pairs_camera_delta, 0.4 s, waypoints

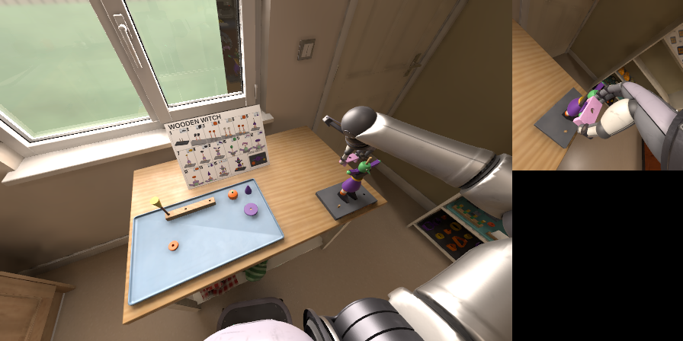R 307 -39 553, -3 60 80, 92 -29 26, 48, tips 13 7 104, 20 67 105, 6 68 105, -9 36 47. Base. Head -7 49. Camera 658, 0 -66 -75

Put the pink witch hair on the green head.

position x=+86 y=-27 z=-6 rotation rx=+0.0 ry=+0.3 rz=-0.2 grip=-15 thumb thumb_x=+1 thumb_y=+10 thumb_z=-1 index index_x=-1 index_y=-5 index_z=+0 middle middle_x=+0 middle_y=-4 middle_z=-1 ring ring_x=+0 ring_y=+0 ring_z=+0 | base forward=+0 left=+0 turn_left=+0.0
